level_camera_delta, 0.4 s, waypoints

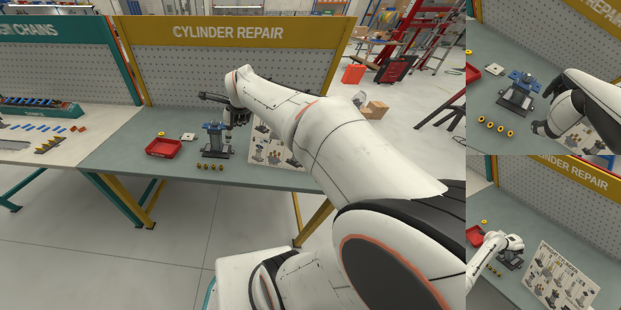R -15 397 569, -14 99 4, 11 -3 99, 46, tips 21 20 176, 21 113 178, 9 62 105, -14 57 94, -30 56 84. Base. Camera 589, 0 69 73, 100 0 0

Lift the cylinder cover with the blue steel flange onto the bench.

R461482571499499517510t500493500i500507500m500500500r500500500l500500500 B500500500
